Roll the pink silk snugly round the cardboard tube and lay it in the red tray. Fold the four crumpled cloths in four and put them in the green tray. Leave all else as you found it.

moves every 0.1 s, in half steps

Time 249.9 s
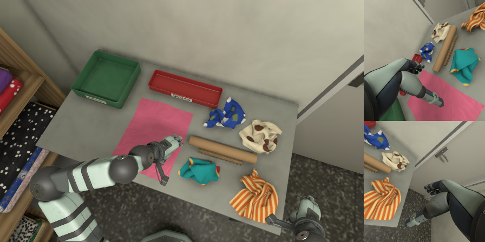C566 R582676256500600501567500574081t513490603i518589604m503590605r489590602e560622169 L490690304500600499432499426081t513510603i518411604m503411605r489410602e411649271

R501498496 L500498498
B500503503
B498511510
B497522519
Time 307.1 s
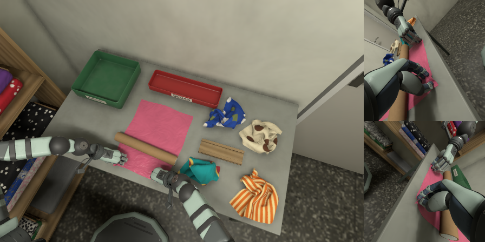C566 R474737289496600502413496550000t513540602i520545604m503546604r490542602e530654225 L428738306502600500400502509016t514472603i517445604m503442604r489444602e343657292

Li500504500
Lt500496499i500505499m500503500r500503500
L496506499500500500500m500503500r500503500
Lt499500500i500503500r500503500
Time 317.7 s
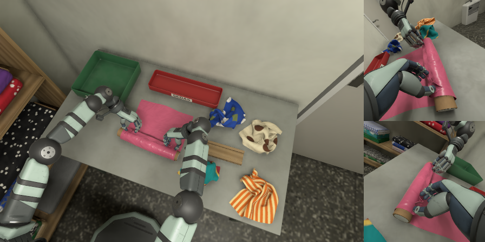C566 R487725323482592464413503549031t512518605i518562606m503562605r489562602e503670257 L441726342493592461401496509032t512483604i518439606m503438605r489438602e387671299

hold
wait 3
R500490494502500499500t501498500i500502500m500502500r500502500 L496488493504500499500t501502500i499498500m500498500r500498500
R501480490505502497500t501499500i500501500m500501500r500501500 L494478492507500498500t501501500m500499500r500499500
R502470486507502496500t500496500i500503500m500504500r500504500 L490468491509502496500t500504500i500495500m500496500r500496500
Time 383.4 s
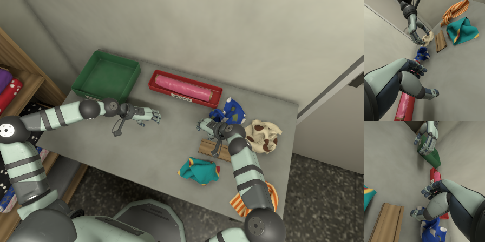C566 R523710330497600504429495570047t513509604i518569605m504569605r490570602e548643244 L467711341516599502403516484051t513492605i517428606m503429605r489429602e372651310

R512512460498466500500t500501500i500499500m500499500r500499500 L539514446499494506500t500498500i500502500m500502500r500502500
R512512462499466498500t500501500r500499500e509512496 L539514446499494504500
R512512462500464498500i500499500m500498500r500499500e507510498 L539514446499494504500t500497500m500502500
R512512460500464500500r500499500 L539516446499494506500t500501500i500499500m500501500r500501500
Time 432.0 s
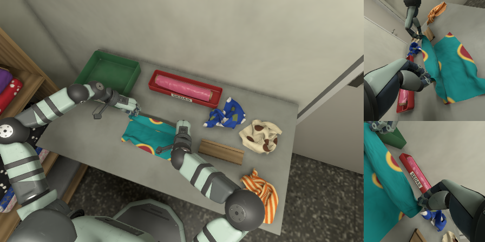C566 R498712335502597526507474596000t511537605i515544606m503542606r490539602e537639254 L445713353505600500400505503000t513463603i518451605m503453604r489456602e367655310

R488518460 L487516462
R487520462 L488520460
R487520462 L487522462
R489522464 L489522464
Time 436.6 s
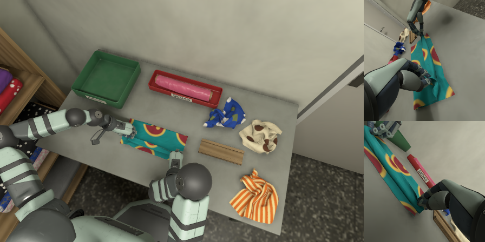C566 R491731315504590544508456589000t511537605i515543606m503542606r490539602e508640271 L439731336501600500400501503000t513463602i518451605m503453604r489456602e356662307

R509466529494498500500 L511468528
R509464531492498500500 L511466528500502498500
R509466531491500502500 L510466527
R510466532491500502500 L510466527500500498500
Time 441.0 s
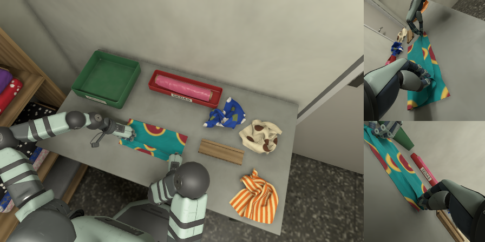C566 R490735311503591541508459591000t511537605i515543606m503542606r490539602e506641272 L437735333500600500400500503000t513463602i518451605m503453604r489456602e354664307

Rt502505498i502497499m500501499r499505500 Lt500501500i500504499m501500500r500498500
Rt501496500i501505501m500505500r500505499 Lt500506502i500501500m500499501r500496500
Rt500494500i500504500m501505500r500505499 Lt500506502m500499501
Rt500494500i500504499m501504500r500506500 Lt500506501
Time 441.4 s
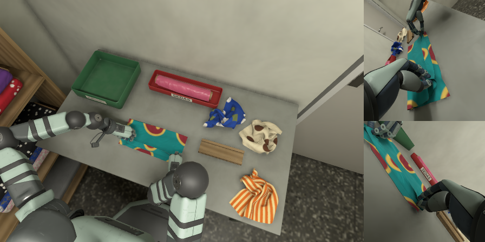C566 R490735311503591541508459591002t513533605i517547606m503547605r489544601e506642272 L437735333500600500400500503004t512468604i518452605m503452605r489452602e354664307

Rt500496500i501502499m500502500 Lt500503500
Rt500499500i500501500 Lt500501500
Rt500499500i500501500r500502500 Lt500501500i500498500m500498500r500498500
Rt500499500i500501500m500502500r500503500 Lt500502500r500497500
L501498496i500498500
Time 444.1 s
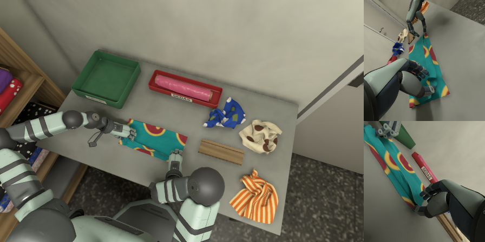C566 R490732310503594535507465593028t513519605i518560605m503560605r489560602e515639268 L435732333500600500400500503033t513483604i518438605m503438605r489437603e353663305

R501466494479492501500t500499500i500501500m500501500r500501500 L481464501t500502500i500498500m500498500r500498500
R502464499482484499500t500496500i500504500m500504500r500504500 L481464503500502498500t500503500i500497500m500497500r500497500
R508466502488474499500t500499500i500501500m500501500r500501500 L484468506499502496500
R513468505492470500500t500497500i500503500m500503500r500503500 L489472510500502494500
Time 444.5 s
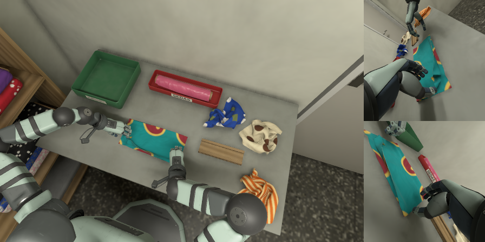C566 R491724310499597523494477597034t512516605i518563605m503563605r489563602e538638253 L431725334503600500400503504039t512486604i518435605m503434605r489434603e349662302

R516470508494470500500t500499500i500501500m500501500r500501500 L493472511500502494500
R516470508494470499500t500498500i500502500m500502500r500502500 L492472508500502494500
R516470508494470499500i500501500m500501500 L490472508500504494500
R516470508494470499500t500498500 L489472510500504494500
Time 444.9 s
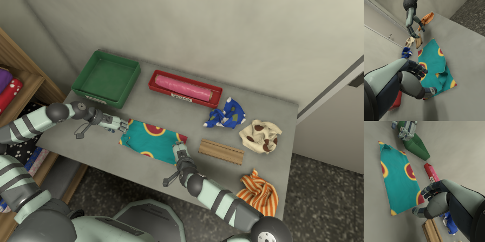C566 R495718312495598518472481594037t512515605i518565605m503565606r489565602e552644240 L430718337508600499401508507040t512487604i518434605m503434605r489434603e347662300

R516472508494470499500m500501500e525522473 L491472510500502494500
R515474508494472499500i500501500 L494474509500502494500
R513476507496476499500 L494478507501502494500
R509480504498482500500 L495484505501502496500
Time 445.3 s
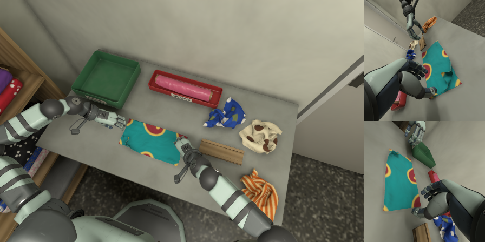C566 R498713314493599514455485588039t512514605i518565605m503566606r489565602e556647235 L428714339512599499401512508040t512487604i518434605m503434605r489434603e346661299

R506488501498488500500 L497488503
R504494501498494500500 L500492500500500498500
hold
L499500498500500500500
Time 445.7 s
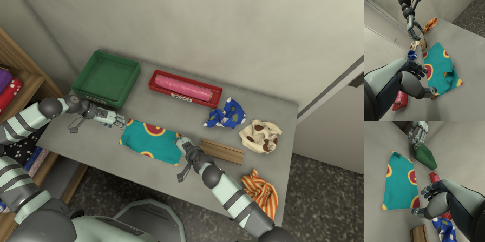C566 R499711314493599512450486585039t512514605i518566605m503566606r489565602e556647234 L428712340514599499401514508040t512487604i518434605m503434605r489434603e346661299

hold
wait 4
R500498500
hold
L500498498
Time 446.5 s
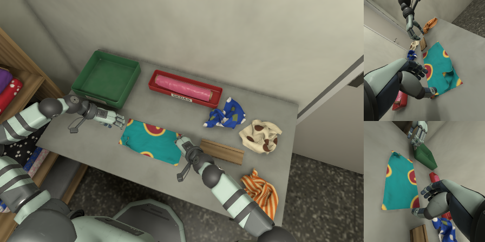C566 R499711314493599512450486585039t512514605i518566605m503566606r489565602e556647234 L428713340514599499401514508040t512487604i518434605m503434605r489434603e346661299

hold
L503500497500498502500t500502500i500498500m500499500r500498500
L506506493499492504500
L509512488500484508500t500503500i500497500m500497500r500497500
L513516483499480512500t500504500i500496500m500496500r500497500
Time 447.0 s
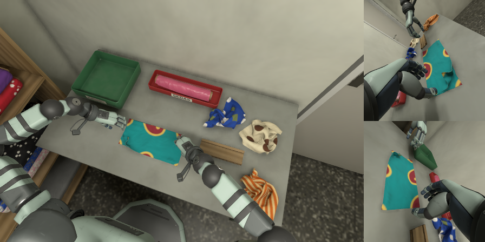C566 R499711314493599512450486585039t512514605i518566605m503566606r489565602e556647234 L429714339510599499401510502043t512488604i518432605m503433605r489432603e346661299

L516518479498476514500i500498500e510498509
L515518481498474516500t500505500i500496500m500495500r500495500
L515520481498474516500t500502500i500498500m500498500r500498500
L515520481498476514500t500505500i500495500m500496500r500495500
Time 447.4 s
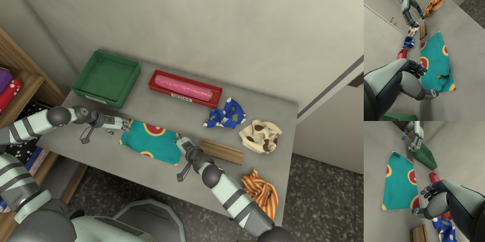C566 R499711314493599512450486585039t512514605i518566605m503566606r489565602e556647234 L432719335498600498402498483052t512493604i518428605m503428605r489427603e349659301

L515520481497476514500t500502500i500498500m500499500r500499500
L515520481496474515500t500505500i500496500m501496500r500496500
L512522485499480512500t500502500i500499500m501498500r500499500
L507526489500490506500t501504500i500496500m500495500r500495500
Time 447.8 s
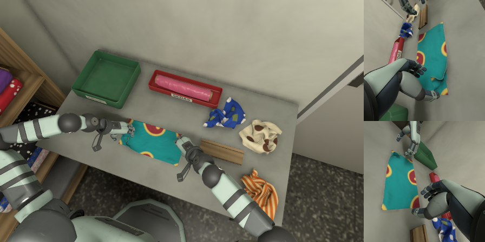C566 R499711314493599512450486585039t512514605i518566605m503566606r489565602e556647234 L435724331488599495407487466060t512497604i518425605m504425605r489424603e355655304

L500528494500496502500t501505500i500495500m500495500r500495500
L497528495
L497528497500500500500t500503500
L497530497m500499500
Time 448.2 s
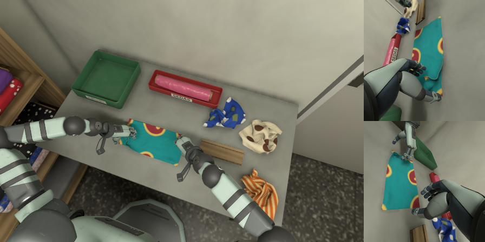C566 R499711314493599512450486585039t512514605i518566605m503566606r489565602e556647234 L435729330487599495408486464069t513501604i518420605m503420605r489420603e356657305

L493524496
L485514492
L478506488
L472502487
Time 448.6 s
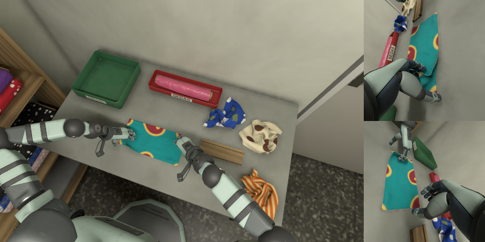C566 R499711314493599512450486585039t512514605i518566605m503566606r489565602e556647234 L432734329487599495408486464070t513502604i518420605m503420605r489419603e353660304

L470500486
L472500487
L474500489
L474500487
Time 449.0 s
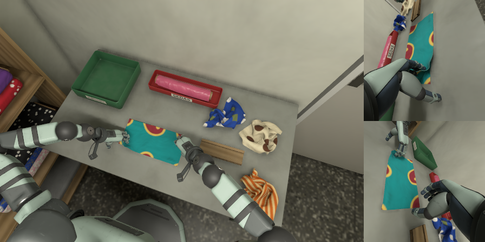C566 R499711314493599512450486585039t512514605i518566605m503566606r489565602e556647234 L426735327487599495408486464070t513502604i518420605m503420605r489419603e347662301

L480500491
L485498492
L491498494
hold
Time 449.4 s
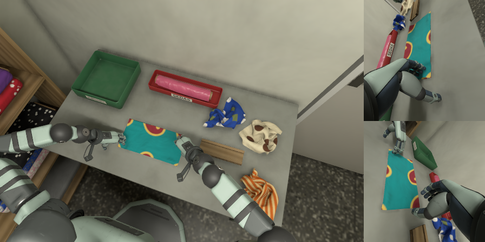C566 R499711314493599512450486585039t512514605i518566605m503566606r489565602e556647234 L422735325487599495408486464070t513502604i518420605m503420605r489419603e344664298

hold
L500500500
hold
L500502498
L500504498
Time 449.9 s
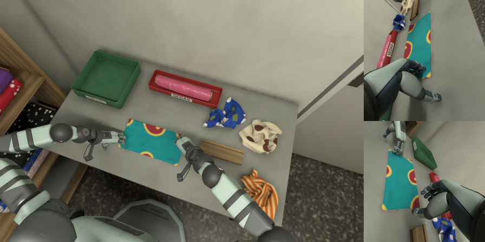C566 R499711314493599512450486585039t512514605i518566605m503566606r489565602e556647234 L422735326487599495408486464070t513502604i518420605m503420605r489419603e344664298

L499506498
L498504500
L498504500
L499506498
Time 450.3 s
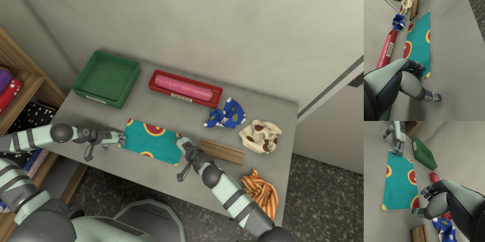C566 R499711314493599512450486585039t512514605i518566605m503566606r489565602e556647234 L422736326488599495408487464070t513502604i518420605m504420605r489419603e344665298

L500498498
hold
hold
L499500498
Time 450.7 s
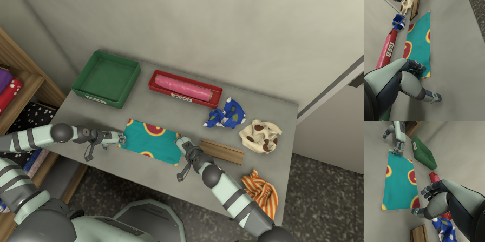C566 R499711315493599512450486585039t512514605i518566605m503566606r489565602e556647234 L422736326487599495408486464070t513502604i518420605m504420605r489419603e344664298

hold
Lm499499500
L500498498t500498500i500502500m500501500
L502490499500494498500m500502500r500501499
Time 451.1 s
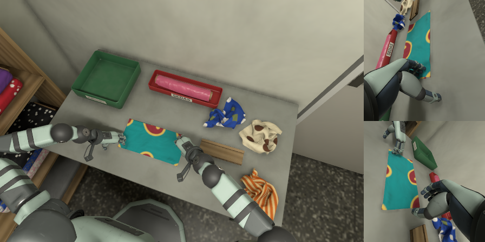C566 R499711314493599512450486585039t512514605i518566605m503566606r489565602e556647234 L422736326487599495408486464070t513502604i518420605m503419605r489419603e344664298

L504480501503488497500t500497500r500500499
L506470508503482495500t500496500i500504500m500505500r500504500
L511468513504476493500t500494500m500501500r500507500
L514476518503470495500t500498500i500501500m500501500r500502500
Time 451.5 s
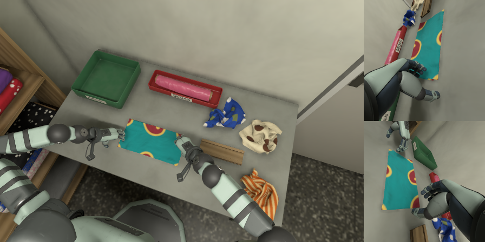C566 R498711314493599512450486585039t512514605i518566605m503566606r489565602e556647234 L424730328492600496414491449060t513496604i518425605m503423605r489425602e344663297

L517486523505466497500t500496500i500503500m500503500r500502500
L520494528505466497500i500504500m500505500r500503500
L520498528503466497500t500495500i500505500m500505500r500505500
L520498528503464497500i500504500m500505500r500505500
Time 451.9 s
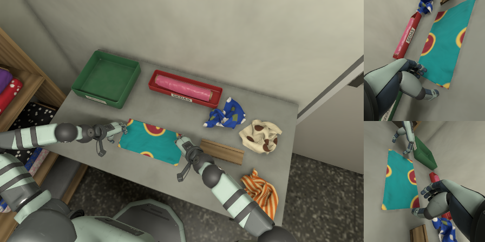C566 R499711314493599512450486586039t512514605i518566605m503566606r489565602e556647234 L428729335496600496431494428052t513492604i518429605m503428605r489428602e350658301

L520498528505464497500t500496500m500501500r500505500
L520500528505464495500t500491500i500505500m500502500
L518498527505466495500t500498500i500503500m500503500
L516498527503468497500t500498500i500503500m500505500r500503500
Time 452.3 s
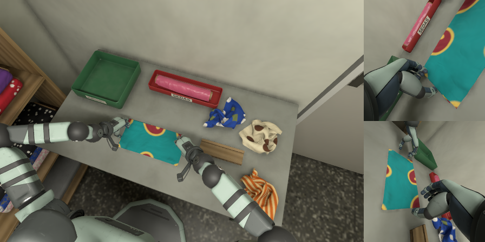C566 R499711314493599512450486585039t512514605i518566605m503566606r489565602e556647234 L432729341498600499450498413042t513487604i518433605m503430605r489432602e359653305

L515500522502472499500t500499500i500503500m500505500
L513500516502478499500t500496500i500502500m499500500
L508498510502486499500t499500500m500501500
Lt500498500i500501500m500501500
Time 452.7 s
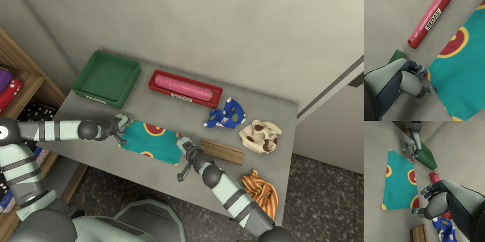C566 R499711314493599512450486585039t512514605i518566605m503566606r489565602e556647234 L435729345500600500466500406038t513485604i518435605m503434605r489434602e368650308

L500498500500498500500t500501500
hold
hold
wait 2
L499500498e499508504
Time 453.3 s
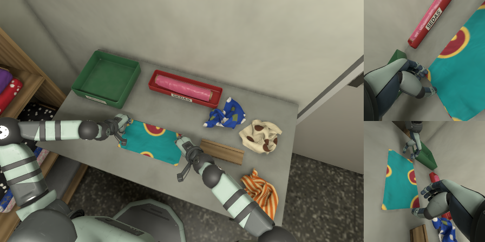C566 R499711314493599512450486585039t512514605i518566605m503566606r489565602e556647234 L435729345500600500466500406038t513486604i518436605m503435605r489434602e368650308

L497500497
hold
hold
hold
L499504498
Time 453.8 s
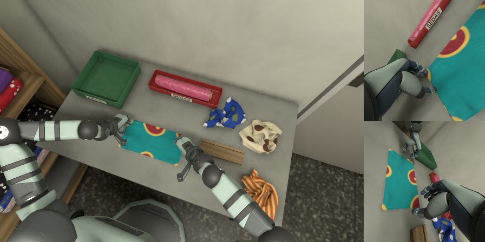C566 R499711314493599512450486585039t512514605i518566605m503566606r489565602e556647234 L435729345500600500466500406038t513486604i518436605m503435605r489434602e368651309

L496510499
L494516499
L494518500
L492520500
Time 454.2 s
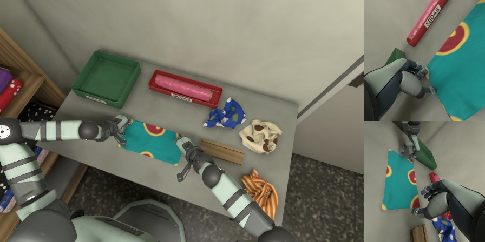C566 R499711314493599512450486585039t512514605i518566605m503566606r489565602e556647234 L434732345500600500466500406038t513486604i518436605m503435605r489434602e367653309

L492520500502500499500
L494516499
L496508499
L499504498
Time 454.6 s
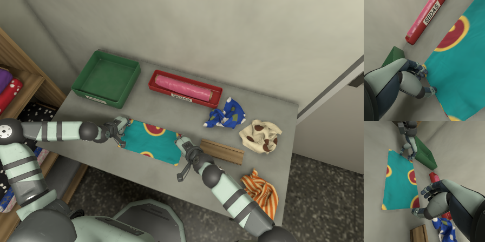C566 R499711314493599512450486585039t512514605i518566605m503566606r489565602e556647234 L432736346500600501466501406038t513486604i518436605m503435605r489434602e366655310

hold
hold
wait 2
L500502498
L500506498
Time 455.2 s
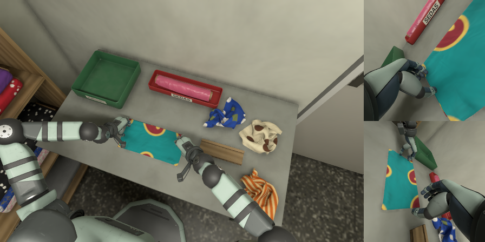C566 R499711314493599512450486585039t512514605i518566605m503566606r489565602e556647234 L432737345500600501466501406038t513486604i518436605m503435605r489434602e366655310

L498506500
L498506500
L499508498
Li500499500
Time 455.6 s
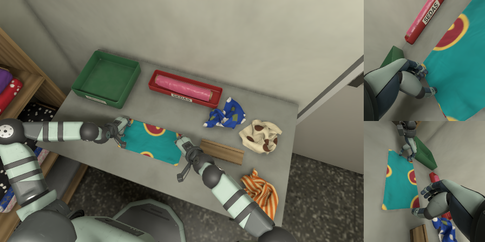C566 R499711314493599512450486585039t512514605i518566605m503566606r489565602e556647234 L432737346500600501466501406038t513486604i518436605m503435605r489434602e366656310

hold
Lm500501500
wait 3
Lr500503500
Lt500494500i500503500m500501500r500506500
L499506498t501489498i500506499m500503499
Lt501485498i500508499m500504499r500504500
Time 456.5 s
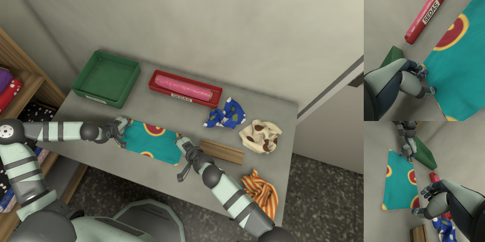C566 R499711314493599512450486585039t512514605i518566605m503566606r489565602e556647234 L433737345500600501466501406034t512483604i518438605m503437605r489439602e366656310

Lt501487498i500507499m500505500r500503500
Lt501491498i500506499m500504500r500504500
Lt500493499i500506499m500505500r500504500
L497506495t500495499i500505499r500504500
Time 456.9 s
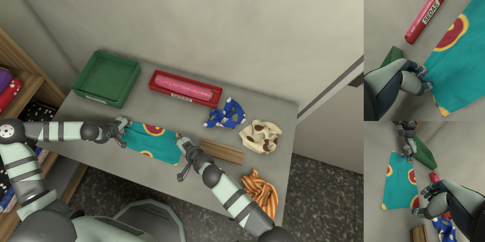C566 R499711314493599512450486585039t512514605i518566605m503566606r489565602e556647234 L433738346500600501466501406014t514470602i518446604m503442604r489444602e366656311

Lt500496500i500505500m500504500r500504500
L499506496500500500500t500496499m500503500r500504500
Li499504500m500503500
Lt500499500r500503500
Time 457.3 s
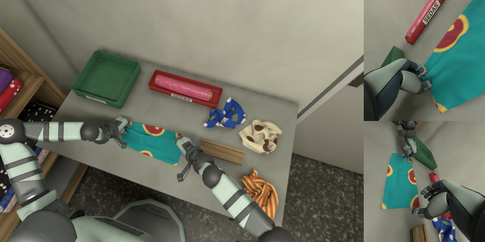C566 R499711314493599512450486585039t512514605i518566605m503566606r489565602e556647234 L433738346501600502467502406006t514466601i517449604m503447604r489449602e366656311

Lt500502501i500501500
Lt500504502m500500501r500502500
Lt500504502i500499501r500502500
Lt499505502
L497508497
L497508497t500503501m500501500r500501500
L497506495r500501500
L497506495500502500500t500499500i500502500m500502500
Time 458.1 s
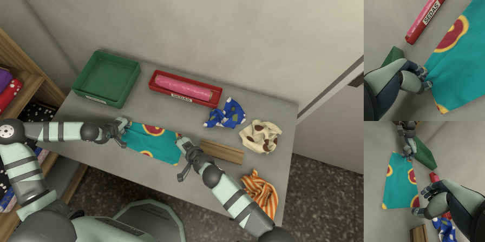C566 R499711314493599512450486585039t512514605i518566605m503566606r489565602e556647234 L433737346501600502467502406008t513469603i517450605m503448605r489452602e366656311

L497504497t500493498i500505499m500503500
Lt501488496i500508498m500505499r500501500
L497504497502500500500t501488496
Li500508497r500502500
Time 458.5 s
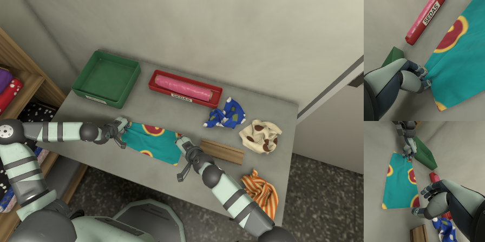C566 R499711314493599512450486585039t512514605i518566605m503566606r489565602e556647234 L433737346501600503466503406002t513466602i517451605m503451604r489453602e366656310

Lt501490496m500504499
Lr500502500
Lt501490496
Li499509497
Lt501489496
hold
L497506497m501504499r500501500
hold
L497502497
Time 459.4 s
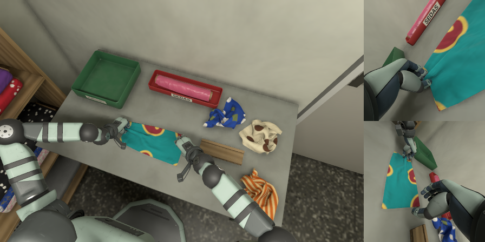C566 R499711314493599512450486585039t512514605i518566605m503566606r489565602e556647234 L433737346501600504466504406002t513465603i517451605m504451605r489456602e366656310

L499496496i500510497m500504498
L503486495500500500500
L510476494500500498500m500505498
L514472493501498496500t501488495
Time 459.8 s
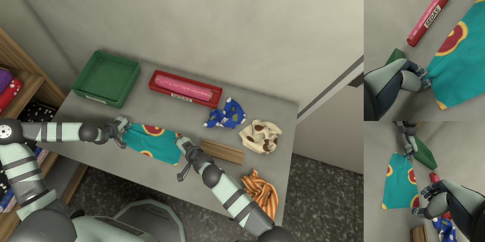C566 R499711314493599512450486585039t512514605i518566605m503566606r489565602e556647234 L434734345502600504466504406001t514465603i517452605m504452605r489456602e366654310

L518474492500500494500r500501500
L520474493498500493500
L518476492496500493500
L519476490496500493500
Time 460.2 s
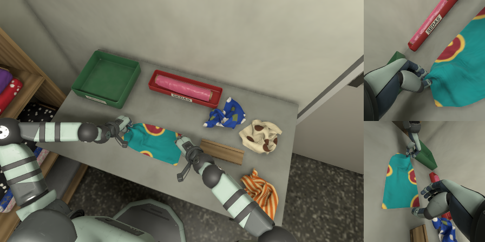C566 R499711314493599512450486585039t512514605i518566605m503566606r489565602e556647234 L439729344508600501466504406001t514466603i517452605m504452605r489457602e367652309

L519476490498500491500
L519478490498500493500
L518478492498502493500
L514482493i500510496
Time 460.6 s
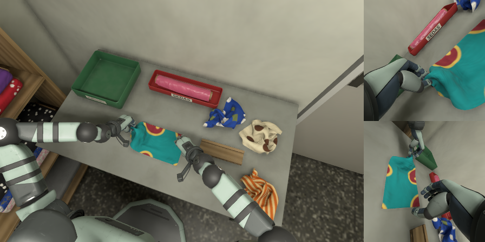C566 R499711314493599512450486585039t512514605i518566605m503566606r489565602e556647234 L443724342513599500466504406001t514466603i518452605m504452605r489457602e368650308

L510488494499500496500
L505492495
hold
hold
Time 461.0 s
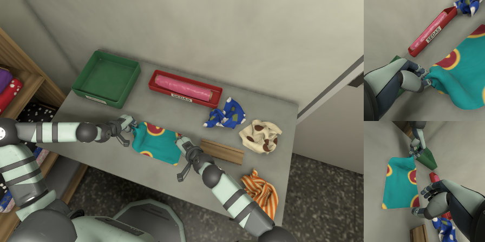C566 R499711314493599512450486585039t512514605i518566605m503566606r489565602e556647234 L444723342514599499466504406001t514466603i519452605m504452605r489457602e368649308

hold
hold
R507498496500498500500 L507494496501500502500
R516496494502496500500 L514486493504500507500
R525494492501494502500 L523480489505498514500
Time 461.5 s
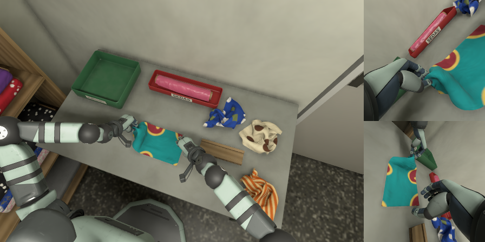C566 R501711314492599513448485584039t512514605i518566605m503566606r489565602e557648233 L446721341510599501466504406001t514466603i519452605m504452605r489457602e371647308

R532492490501494502500 L530476487506498518500
R535492491504492501500 L532474488506500518500
R534492490504492501500 L530474487506500518500
R532492490501492502500 L530472489508500518500e568474491
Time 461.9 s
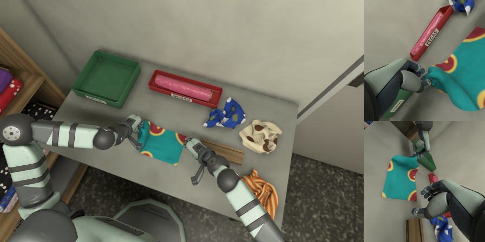C566 R509709312490598514444483581039t512514605i518566605m503566606r489565602e561652226 L453715339496600506466504406001t514466603i519452605m504452605r489457602e386638306

R532492490501492502500 L530474489506500518500
R534492490502492500500 L528480489504500516500
R535492491502492500500 L526484488505502512500e553478479
R534492490501492502500 L526488488506506510500e546478475
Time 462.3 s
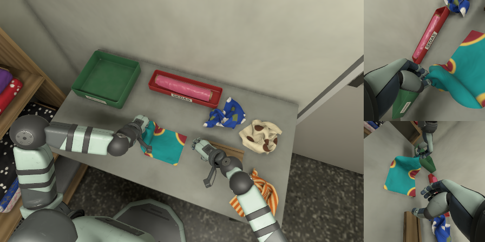C566 R517708310488598515439481577039t512514605i518566605m503566606r489565602e563655221 L459711337485598510465504407001t514466603i519452605m504452605r489457602e399633302

R534492490501492502500 L523490489504506509500e540484479
R534490490502492500500 L523490489502506507500e535492484
R534490490502492500500 L523492489502506507500
R535492491501492502500 L523494489504506507500
